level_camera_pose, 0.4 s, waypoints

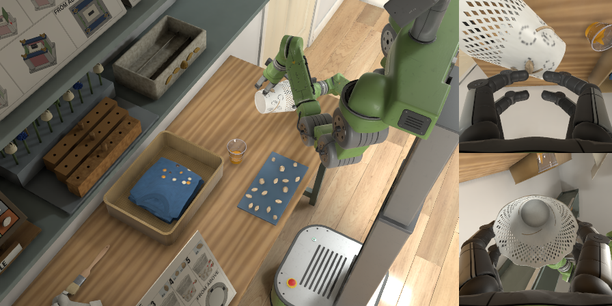R 273 1445 1433, -89 -14 -43, 45 -32 -83, 112, tips 18 -65 147, 18 63 147, -18 64 147, -18 -62 147. L 181 1371 1406, -26 94 21, -60 2 -80, 20, tips 18 18 131, 18 -18 130, -18 -18 130, -18 18 131. Base. Camera 1606, 2 78 62, 100 -3 0
R568861608411486457545468417112t500500500i500500500m500500500r500500500 L545843602474594521440502420020t500500500i500500500m500500500r500500500 B500500500

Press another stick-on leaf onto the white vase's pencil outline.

R568861608411486457546468417097t499528503i501456501m501460501r501537501 L547844603474594521440502420020i500499500
